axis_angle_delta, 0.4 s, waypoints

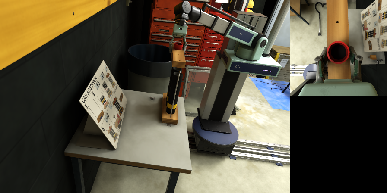R 482 -540 375, 57 2 -82, 3 -100 0, 58. Camera 1521 -625 731, -84 -5 -54, -12 99 9

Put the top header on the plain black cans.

position: -1.3 1.7 -1.5; rotation: 0.00 0.00 -1.00 0.5; gripper: 4.8
